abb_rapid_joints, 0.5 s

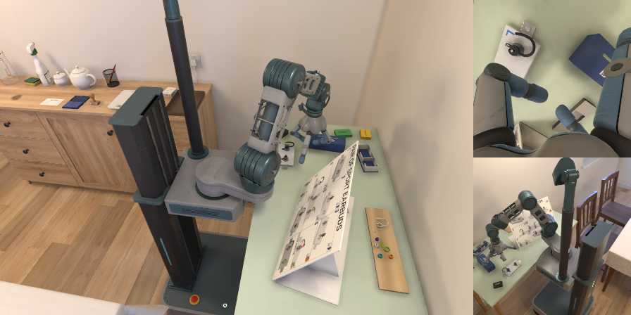R joints 15 -78 22 107 -1 51 77, 392 292 66, -1 1 -100, 97 -24 -1, 23, tips 0 -21 127, 124 0 138, 0 21 128, -124 0 138. Torso joints 577. Base. Camera 319 -704 864, -18 73 -66, 98 20 -5
MoveAbsJ [15.4,-77.7,21.8,106.9,-1.0,51.0,76.7], vmax, fine, tool0;
g_MoveTo 23.1;
Set_thumb [0.0,-21.2,127.4];
Set_index [124.0,0.0,138.2];
Set_middle [0.0,20.9,127.7];
Set_ring [-124.0,0.0,138.2];
Set_torso [577.0];
Set_base [0.0,0.0,0.0];

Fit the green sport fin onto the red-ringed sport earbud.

MoveAbsJ [19.5,-64.7,28.4,97.1,-1.3,54.4,40.0], vmax, fine, tool0;
g_MoveTo 23.2;
Set_thumb [0.0,-20.6,127.6];
Set_index [123.8,0.0,138.0];
Set_middle [0.0,21.0,127.6];
Set_ring [-123.5,0.0,138.1];
Set_base [0.1,0.0,0.0];
